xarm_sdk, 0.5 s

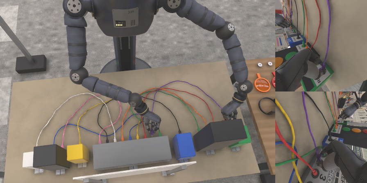R 606 93 51, 75 -9 -66, 0 99 -14, 3, tips 16 34 124, 16 57 126, 6 45 63, -10 43 56, -22 42 51. L 599 541 49, 74 26 -62, -4 94 34, 3, tips 16 -34 124, 16 -57 126, 7 -46 62, -10 -43 56, -22 -42 51. Base. Camera 867 -47 1274, -38 6 -92, 11 99 2
right.set_servo_cartesian([605.6, 93.4, 51.0, -168.3, 47.8, -171.4])
right.set_gripper_position(22)
right.move_thumb(15.7, 33.7, 124.0)
right.move_index(16.1, 57.5, 125.6)
right.move_middle(6.3, 45.0, 62.6)
right.move_ring(-10.2, 42.8, 55.7)
right.move_little(-21.9, 41.7, 50.9)
left.set_servo_cartesian([599.3, 540.8, 49.4, 151.2, 44.7, 161.2])
left.set_gripper_position(25)
left.move_thumb(16.2, -33.6, 124.2)
left.move_index(16.1, -57.2, 125.5)
left.move_middle(6.9, -45.5, 62.1)
left.move_ring(-10.2, -43.0, 55.5)
left.move_little(-22.0, -41.9, 51.0)
base.move(0.0, 0.0, 0.0)

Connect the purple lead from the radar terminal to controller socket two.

right.set_servo_cartesian([613.6, 95.4, 50.7, -168.0, 47.3, -167.8])
right.set_gripper_position(0)
right.move_thumb(16.5, 43.8, 120.9)
right.move_index(17.9, 47.3, 122.3)
right.move_middle(6.2, 45.0, 62.6)
right.move_ring(-10.3, 43.1, 55.2)
right.move_little(-21.2, 40.9, 51.3)
left.set_servo_cartesian([609.2, 538.9, 49.1, 152.2, 43.4, 158.1])
left.set_gripper_position(0)
left.move_thumb(15.4, -43.7, 120.2)
left.move_index(17.8, -46.4, 121.7)
left.move_middle(6.8, -45.5, 62.0)
left.move_ring(-10.7, -42.8, 55.6)
left.move_little(-21.5, -41.4, 51.8)
base.move(0.1, 0.0, 0.0)
